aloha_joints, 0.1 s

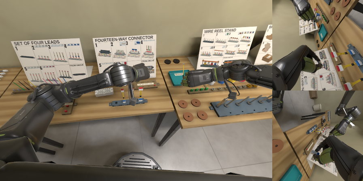R joints 105 64 -126 97 -27 38 45, 505 -240 973, 60 25 -76, -38 93 1, 1, tips 16 35 124, 16 57 126, 6 45 63, -10 43 56, -22 42 51. L joints 60 26 -68 117 26 -76 0, 502 14 1001, 60 25 -76, -39 92 -1, 1, tips 16 -35 125, 16 -56 126, 7 -45 64, -10 -42 58, -22 -41 52. Torso joints 459. Base. Head 3 53. Camera 98 2 1420, 60 3 -80, 5 -100 0
[1.050, 0.460, -1.194, 2.047, 0.451, -1.327, 0.006, 0.01, 0.016, -0.035, 0.125, 0.016, -0.056, 0.126, 0.007, -0.045, 0.064, -0.010, -0.042, 0.058, -0.022, -0.041, 0.052, 1.826, 1.123, -2.192, 1.694, -0.476, 0.665, 0.778, 0.01, 0.016, 0.035, 0.124, 0.016, 0.057, 0.126, 0.006, 0.045, 0.063, -0.010, 0.043, 0.056, -0.022, 0.042, 0.051, 0.459, 0.000, 0.000, 0.000, 0.052, 0.919]

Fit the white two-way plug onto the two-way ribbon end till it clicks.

[1.061, 0.360, -1.243, 1.949, 0.407, -1.250, -0.061, 0.01, 0.017, -0.044, 0.123, 0.017, -0.047, 0.123, 0.007, -0.045, 0.064, -0.011, -0.042, 0.057, -0.021, -0.040, 0.053, 1.826, 1.123, -2.192, 1.694, -0.476, 0.665, 0.777, 0.00, 0.017, 0.046, 0.121, 0.018, 0.045, 0.121, 0.006, 0.045, 0.063, -0.010, 0.043, 0.055, -0.021, 0.041, 0.051, 0.459, 0.000, 0.000, 0.000, 0.051, 0.919]
